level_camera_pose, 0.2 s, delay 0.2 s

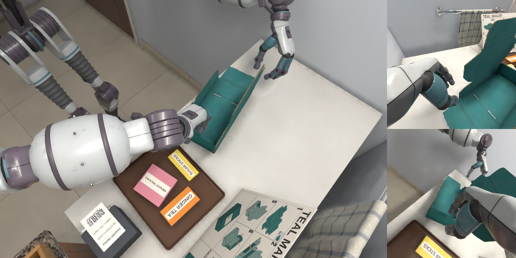R -7 712 340, 4 100 -3, 61 0 80, 34, tips 21 31 153, 30 85 155, 6 85 155. L 255 701 592, -42 87 -27, -65 -7 76, 34, tips 22 -30 153, 30 -85 155, 6 -85 154. Base. Camera 820, 0 89 45, 100 0 0
R498678335504600497561500580034t500500500i500500500m500500500 L564675398458587473435493576034t500500500i500500500m500500500 B500500500

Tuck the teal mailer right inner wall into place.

R498678335504600497559500581034 Li500501499
